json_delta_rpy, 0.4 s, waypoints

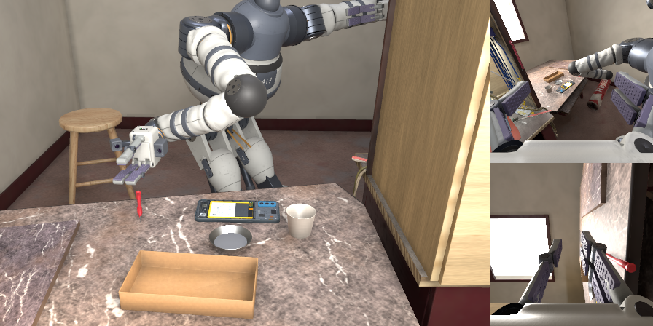R 230 -561 74, 62 -79 2, 3 0 -100, 30. L 348 88 328, -5 -100 -7, -99 6 -16, 120. Camera 971 -960 461, -65 64 -42, 70 71 1

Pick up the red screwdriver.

{"right": {"position": {"x": -40.7, "y": 43.2, "z": -29.9}, "rotation": {"roll": 7.3, "pitch": 7.3, "yaw": 18.6}}, "left": {"position": {"x": 0.1, "y": 0.3, "z": -0.3}, "rotation": {"roll": -0.1, "pitch": 0.0, "yaw": 0.0}}}
